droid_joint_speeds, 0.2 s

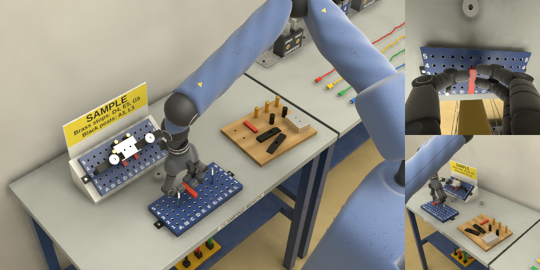R joints 118 0 -112 108 -67 22 -80, 601 157 916, 0 -11 -99, 9 -99 11, 9, tips 0 -16 158, 15 15 159, -15 15 159. Torso joints 598. Base. Camera -259 766 2155, 57 -44 -70, -61 -79 1

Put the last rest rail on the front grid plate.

[-0.05, 0.00, -0.03, 0.02, 0.02, -0.06, 0.02, 1.00, 0.000, 0.000, 0.000, 0.000, -0.008, 0.001, 0.000, -0.007, 0.002, 0.000, 0.000, 0.000, 0.00]
